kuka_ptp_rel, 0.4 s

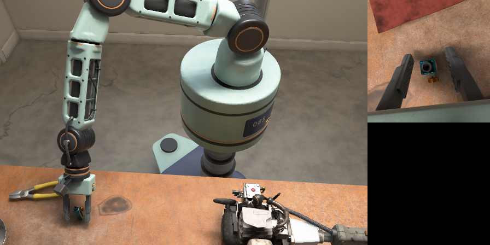R joints 121 63 35 97 -141 -6 -102, 69 -662 20, 44 -45 -78, -72 -70 0, 46. Torso joints 261. Camera 575 -708 911, -49 43 -76, 66 75 0

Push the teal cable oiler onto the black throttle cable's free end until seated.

PTP_REL {A1 -0.09, A2 -0.11, A3 -0.09, A4 -0.02, A5 0.03, A6 -0.09, A7 0.10}
GRIP(6.0)
